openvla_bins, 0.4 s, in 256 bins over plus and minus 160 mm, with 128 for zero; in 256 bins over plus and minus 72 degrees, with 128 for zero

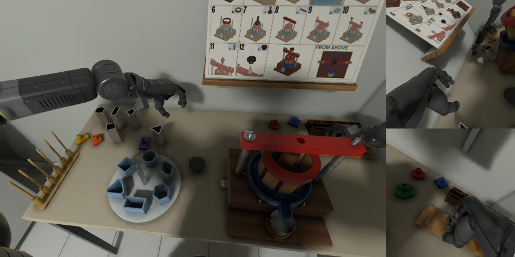R 500 66 689, -15 65 74, 10 -74 67, 13, tips 18 27 107, 18 65 108, 7 44 64, -10 41 57, -21 40 52. L -62 -66 602, 23 53 82, -76 62 -19, 44, tips 15 -17 125, 23 -77 126, 6 -76 125, -10 -41 66, -21 -39 60. Base. Head 18 43. Camera 580, -2 -67 -74

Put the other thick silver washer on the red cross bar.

119 104 87 128 124 115 0 128 128 128 128 128 128 128 128 128 128 129 127 128 128 128 128 128 128 128 128 128 118 128 128 128 128 128 128 128 128 128 128 128 128 128 128 128 128 128 128 128 128
